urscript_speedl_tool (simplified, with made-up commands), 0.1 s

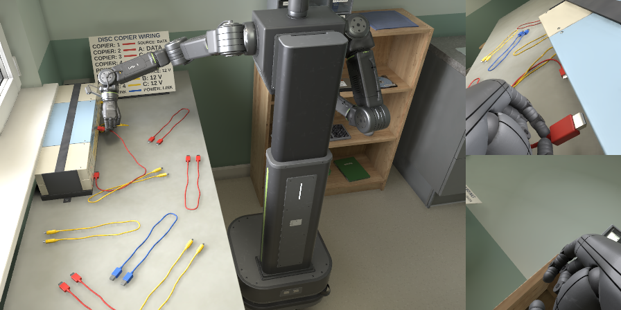R 258 848 1627, -42 49 76, -46 -84 28, 12, tips 14 22 90, 14 57 91, 5 36 62, -8 33 56, -18 33 50. L -480 914 1316, -17 97 -16, -36 9 93, 0, tips 12 -31 91, 16 -43 92, 6 -37 56, -8 -35 50, -18 -34 45. Base. Camera 1783, 0 62 79, 100 -1 0

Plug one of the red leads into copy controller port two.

right: speedl(in_tool([0.000, 0.000, 0.000, 0.00, 0.00, 0.00]), a=5)
right: rq_move(215)
right: set_thumb([0.000, 0.000, 0.000])
right: set_index([0.000, 0.000, 0.000])
right: set_middle([0.000, 0.000, 0.000])
right: set_ring([0.000, 0.000, 0.000])
right: set_little([0.000, 0.000, 0.000])
left: speedl(in_tool([0.000, 0.000, 0.000, 0.00, 0.00, 0.00]), a=5)
left: rq_move(255)
left: set_thumb([0.002, -0.015, -0.009])
left: set_index([0.000, 0.000, 0.000])
left: set_middle([0.000, 0.000, 0.000])
left: set_ring([0.000, 0.000, 0.000])
left: set_little([0.000, 0.000, 0.000])
set_base([0.000, 0.000, 0.00])
